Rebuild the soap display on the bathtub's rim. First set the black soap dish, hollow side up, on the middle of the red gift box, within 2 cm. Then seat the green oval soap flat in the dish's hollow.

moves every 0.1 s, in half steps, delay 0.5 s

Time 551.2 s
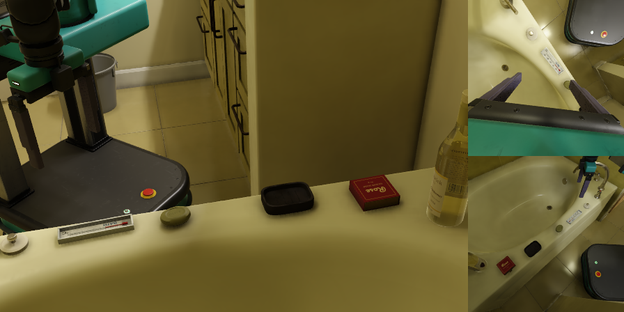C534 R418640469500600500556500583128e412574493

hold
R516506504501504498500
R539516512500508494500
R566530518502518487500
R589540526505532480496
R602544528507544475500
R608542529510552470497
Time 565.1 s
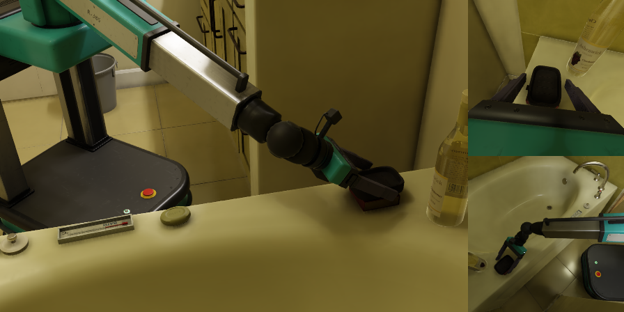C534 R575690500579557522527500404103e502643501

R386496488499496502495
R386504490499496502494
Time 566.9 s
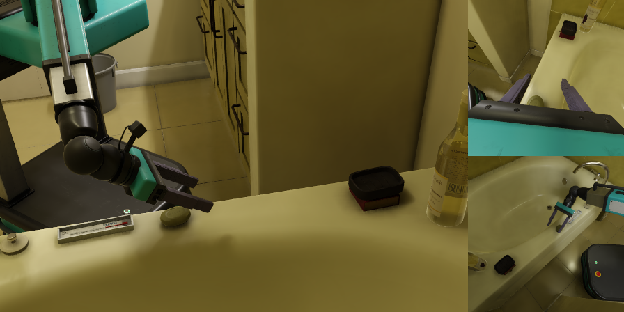C534 R474686487573561530538500407082e419635490

hold
hold
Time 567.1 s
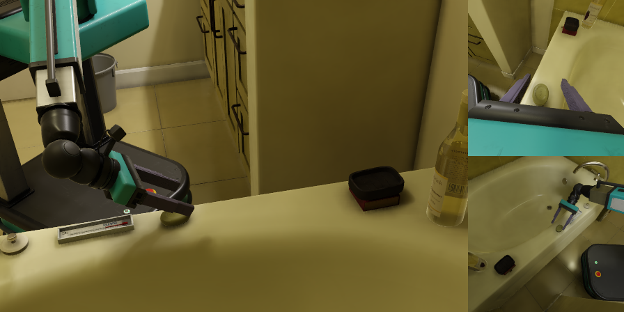C534 R467686486573561530539500408082e411635488

hold
R505520503
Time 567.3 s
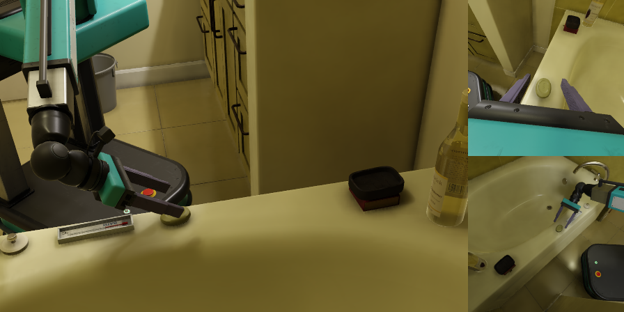C534 R461687486573561531539500408082e406635488

R510542505
R512546507
R510534505
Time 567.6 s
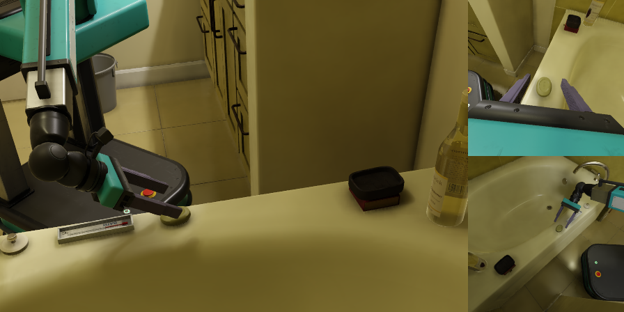C534 R461687486572562531539500408082e406636487

R506518505
R502506501
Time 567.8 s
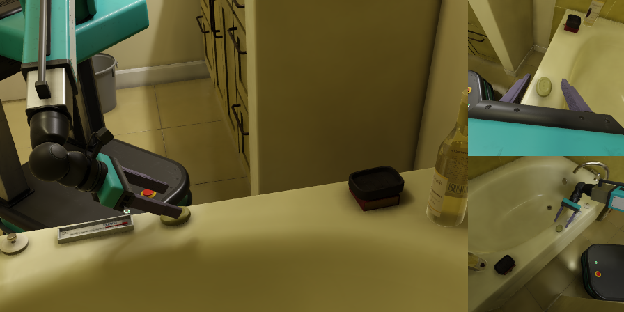C534 R461687486572562531539500408082e406636487

hold
R500500500500500500462
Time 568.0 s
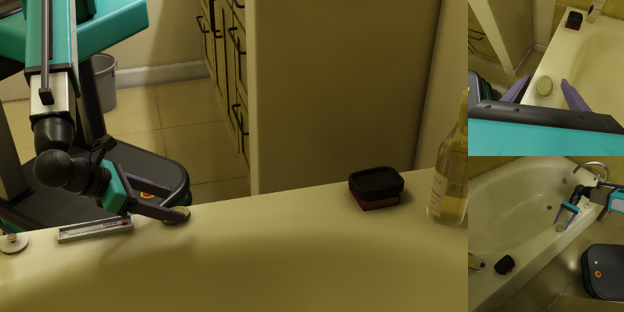C534 R462693486572562531539500408082e407639487

hold
hold
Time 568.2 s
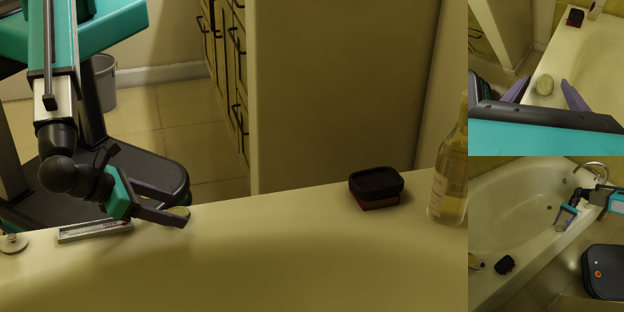C534 R463696487572562531539500408082e408643488

hold
hold
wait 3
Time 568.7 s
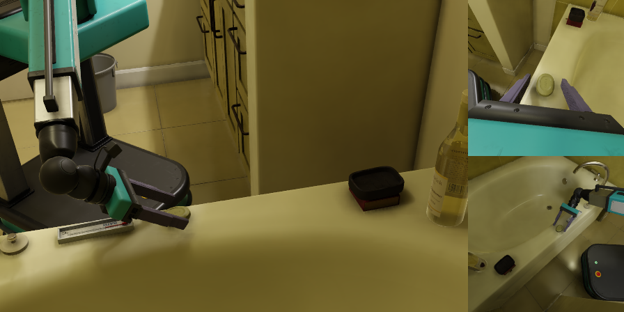C534 R463696487572562531539500408082e408643488

hold
hold
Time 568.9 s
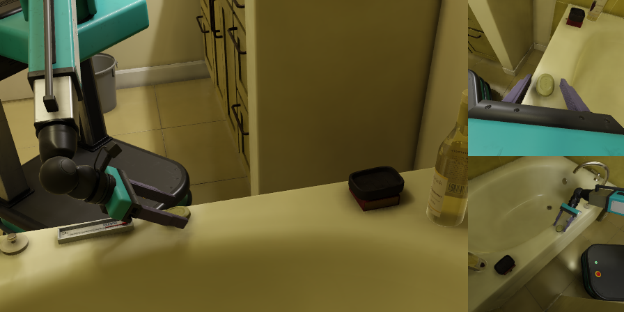C534 R463696487572562531539500408065e408643488

R508482500
R519462501
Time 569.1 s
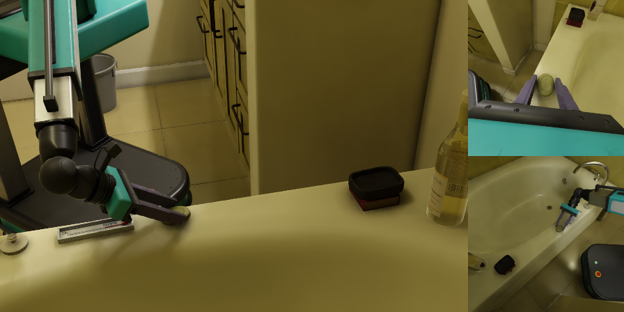C534 R463696487572562531539500408048e408643488

R534440502
R549428504500502500500
R567426507
R579434508499504498500
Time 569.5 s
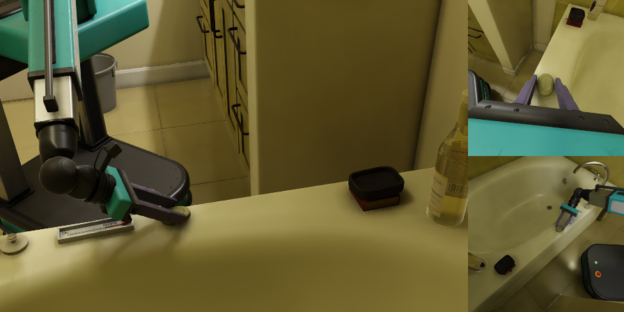C534 R463696487572562531539500408048e408643488

R592450508
R600464508501504498500
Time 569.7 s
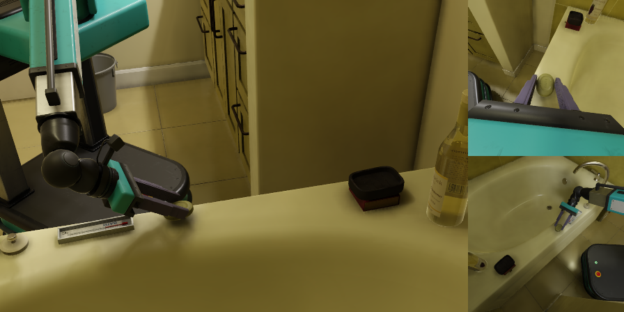C534 R466691487572562531539500408048e409640488

R607480508501504498500
R607492508499506498500
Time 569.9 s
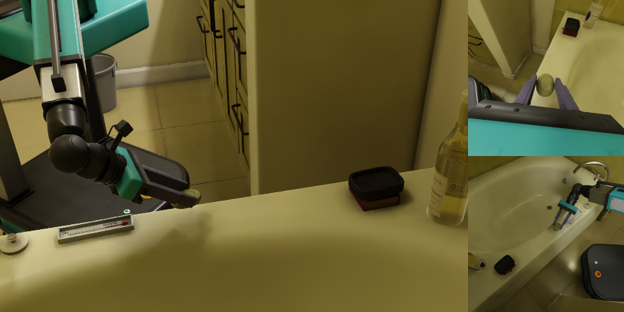C534 R471683488572562530539500408048e414633489

R607498508
R607500508500504500500
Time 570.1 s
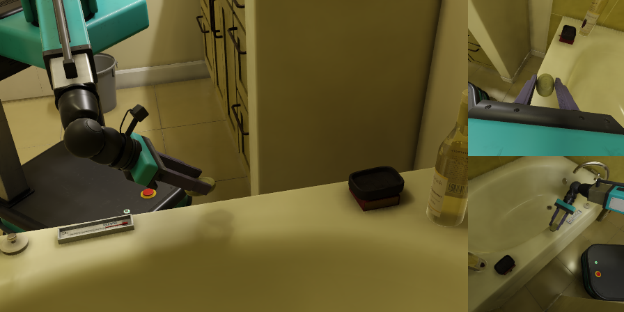C534 R480677489572562530538500407048e420627491

R607500508500506500500
R607500508499506498500
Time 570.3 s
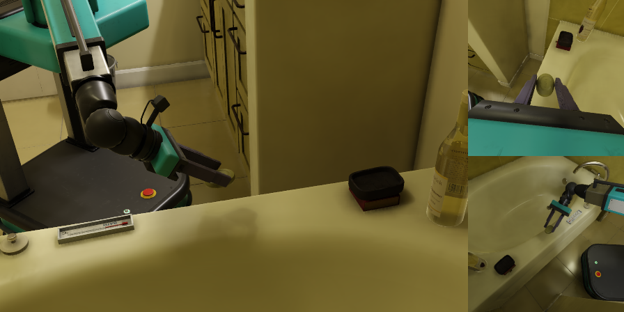C534 R491673490573562529537500407048e429624492

R607500508499504498500
R609500508499504498500
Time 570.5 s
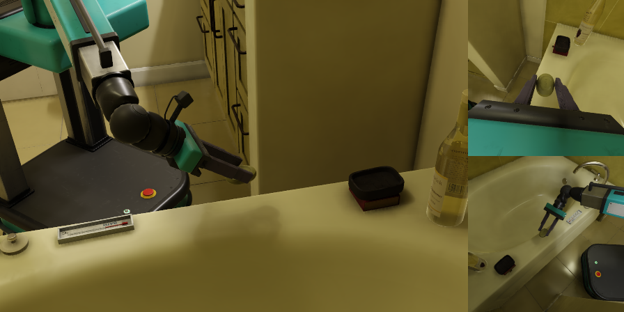C534 R500673491573562528536500407048e438624493

R607502508499506498500
R607504508
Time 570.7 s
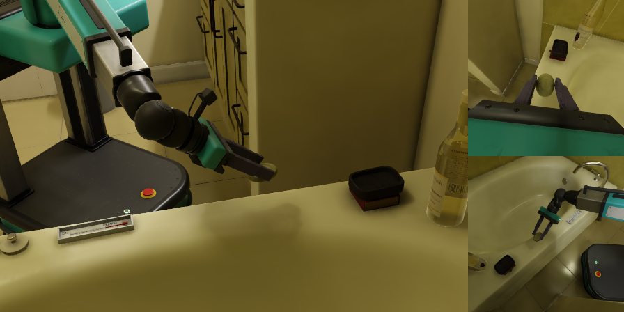C534 R514673493574562527534501406048e447624494

R607508508500504500500
R603512509500504500500
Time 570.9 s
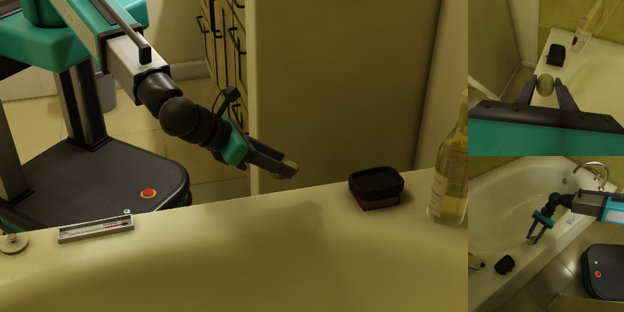C534 R525673494574562526532500405048e457624496

R592516508
R579516506
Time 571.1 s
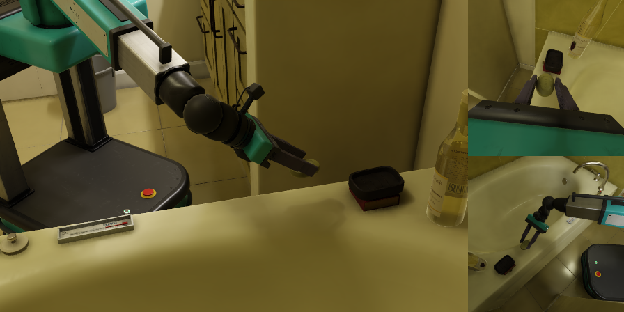C534 R536673495575562524531500405048e467624497

R559516503500502500500
R540512503
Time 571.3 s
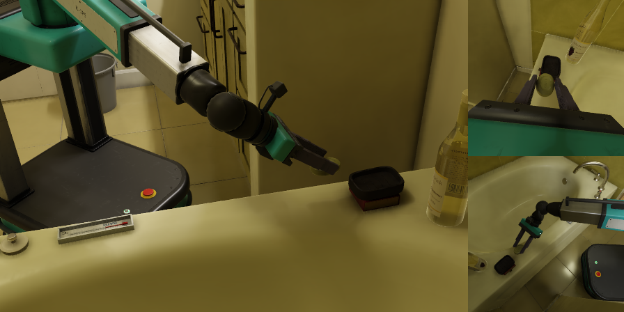C534 R548673496575562523530500405048e476625498

R520506503
hold
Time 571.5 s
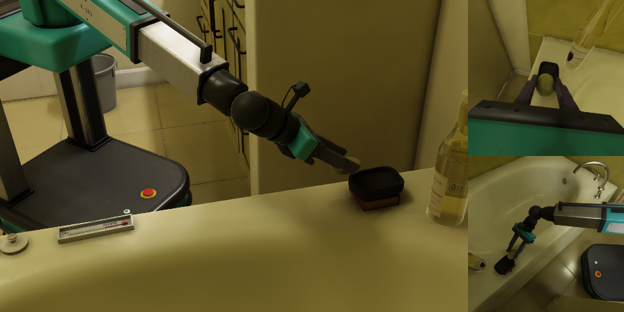C534 R558675498575562522528500404048e486626499

hold
hold
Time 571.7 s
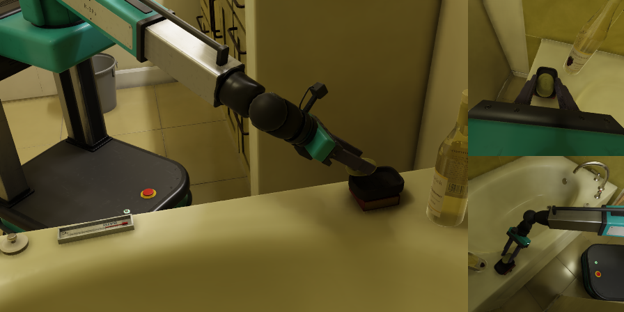C534 R566677498575562522528500404048e494627500

R500500500
hold
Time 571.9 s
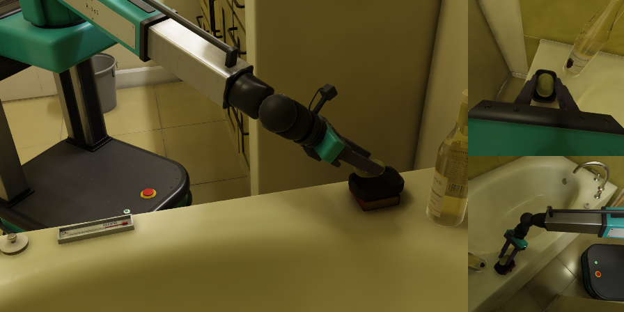C534 R570678499575562522528500404048e499629500

hold
R513512502500502500500
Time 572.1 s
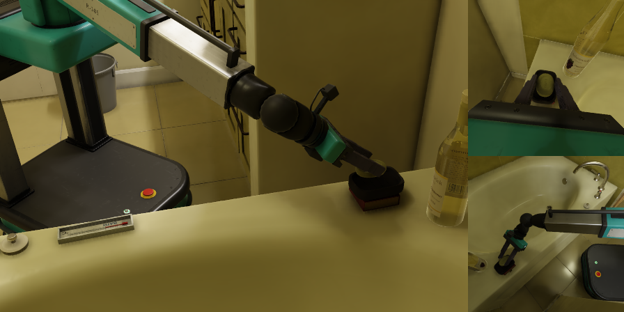C534 R570678499576562522527500404048e499629500

R524522505
R523530506
R513530502
R504522501
hold
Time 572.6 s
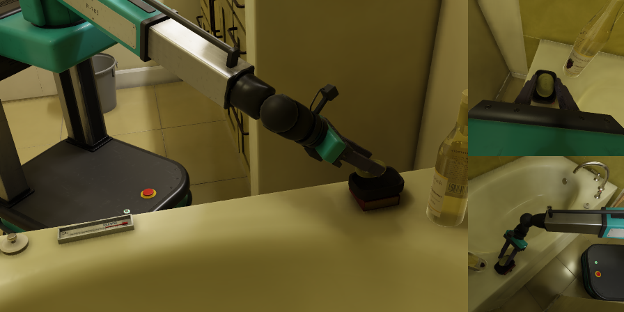C534 R570678499576562522527500404048e499629500

R498502501
R500500500
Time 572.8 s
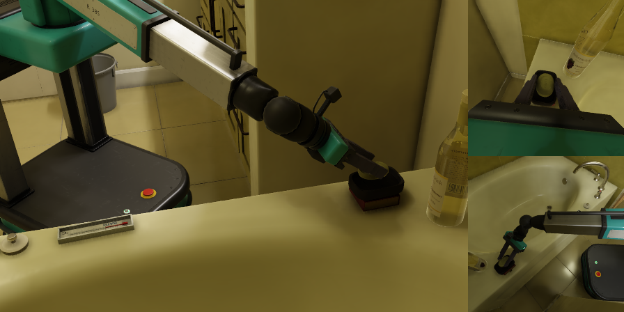C534 R572680499576562521527500404048e501631501

hold
hold
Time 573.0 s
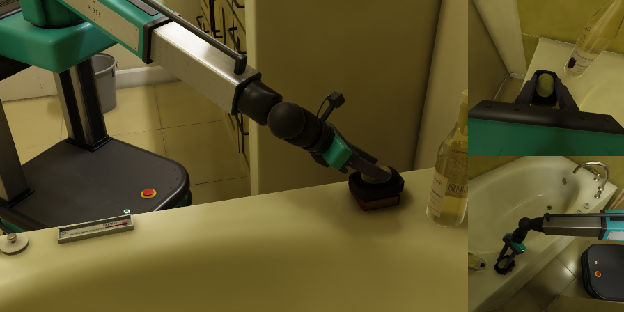C534 R574683500576562521527500404048e503634501

hold
R500500500500502500518
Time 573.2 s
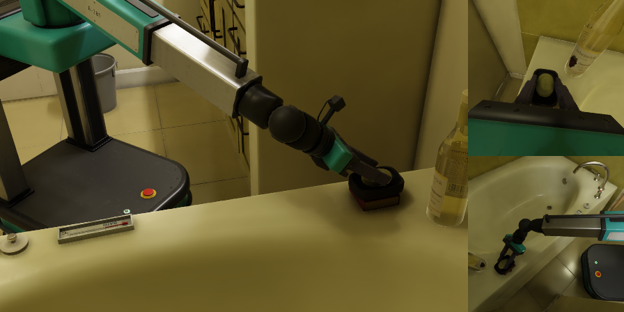C534 R574685500576562521527500404048e503635501

hold
hold
hold
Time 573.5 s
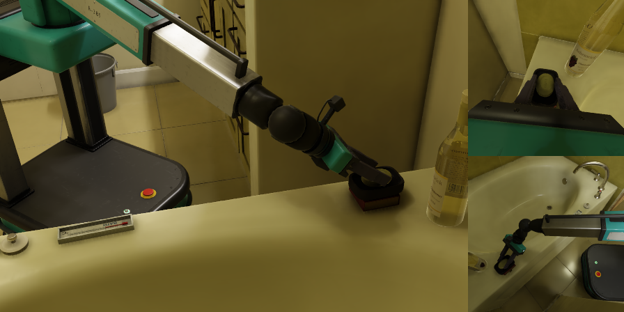C534 R574685500576562521527500404048e503635501

hold
hold
R496490499
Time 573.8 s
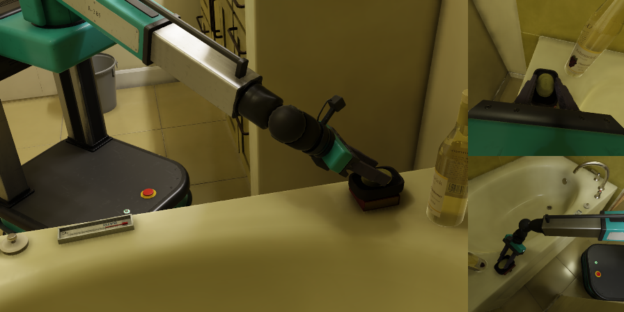C534 R574685500576562521526500403048e503635501

R487474498
R471458494
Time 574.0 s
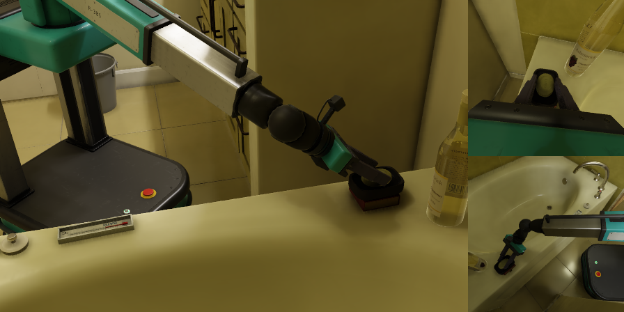C534 R574685500576562520526500403048e503635502

R455446490
R444444485
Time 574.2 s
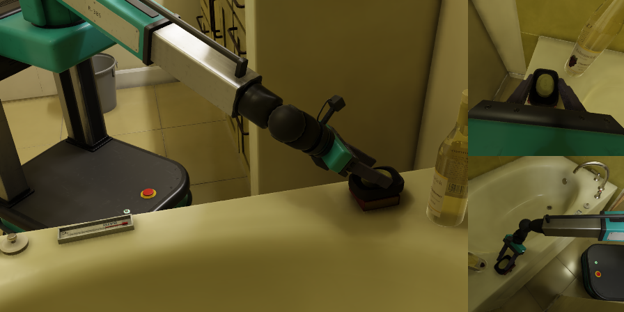C534 R574685500576562520526500403066e503635502

R439450485
R446460487
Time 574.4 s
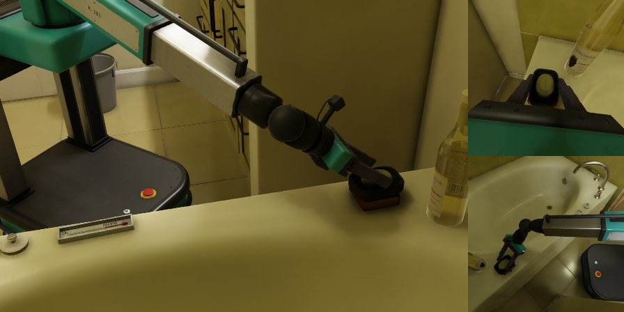C534 R574684500576562520526500403066e503635501

R457470490
R475484493
